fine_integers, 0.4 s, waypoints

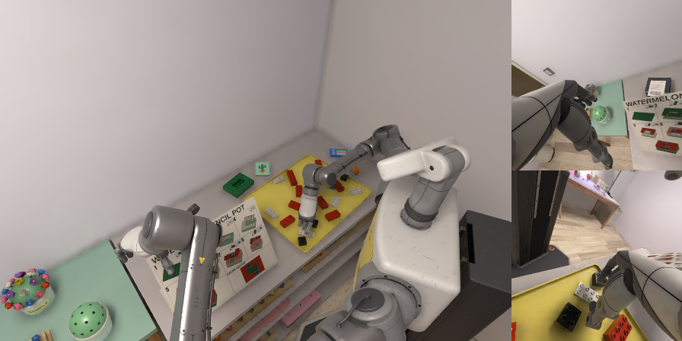R 338 -253 847, 0 0 -100, -13 99 0, 26, tips 15 21 122, 17 80 123, 7 47 80, -11 44 72. L 606 296 1239, 0 0 -100, -100 0 0, 104, tips 9 10 133, 25 -112 135, 6 -113 135, -11 -113 131. Base. Camera 198 563 1913, 31 -67 -68, -91 -41 -1
33831,-25327,84663,-2040,31347,41,2586,1484,2122,12239,1676,7978,12338,717,4679,8026,-1085,4352,7182,60587,29601,123865,22199,-22203,-20,10370,876,1001,13306,2487,-11243,13486,649,-11259,13531,-1133,-11318,13131,0,0,0

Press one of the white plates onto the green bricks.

33657,-25354,84067,-2135,31344,21,2584,1451,2050,12263,1639,8011,12328,718,4680,7988,-1086,4425,7131,60633,29593,123839,22192,-22192,-30,10370,876,1001,13306,2487,-11243,13485,649,-11259,13531,-1133,-11318,13131,10,4,-1
